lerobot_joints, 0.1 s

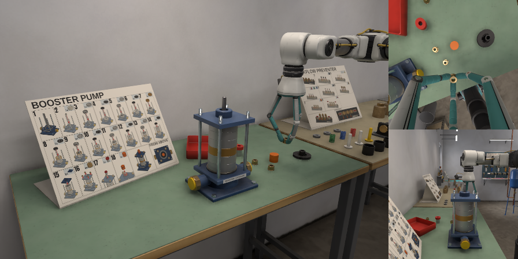R joints 92 32 -88 131 90 -92 -112, 429 -16 117, 0 0 -100, -86 -51 0, 14, tips 0 -13 198, 12 7 199, -11 6 199. Torso joints 318. Camera -149 811 458, 75 -58 -31, -61 -79 1
{"j1.pos": 92.4, "j2.pos": 31.9, "j3.pos": -88.2, "j4.pos": 130.5, "j5.pos": 90.1, "j6.pos": -91.8, "j7.pos": -112.3, "grip.pos": 8, "thumb_x.pos": 0.0, "thumb_y.pos": -13.3, "thumb_z.pos": 198.5, "index_x.pos": 12.0, "index_y.pos": 6.8, "index_z.pos": 198.9, "middle_x.pos": -11.5, "middle_y.pos": 6.4, "middle_z.pos": 199.2, "t1.pos": 317.5}

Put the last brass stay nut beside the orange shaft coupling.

{"j1.pos": 88.0, "j2.pos": 36.7, "j3.pos": -93.4, "j4.pos": 132.4, "j5.pos": 82.2, "j6.pos": -88.3, "j7.pos": -111.4, "grip.pos": 0, "thumb_x.pos": 0.0, "thumb_y.pos": -2.9, "thumb_z.pos": 195.2, "index_x.pos": -2.8, "index_y.pos": -1.6, "index_z.pos": 192.9, "middle_x.pos": 3.2, "middle_y.pos": -1.3, "middle_z.pos": 193.8, "t1.pos": 317.6}
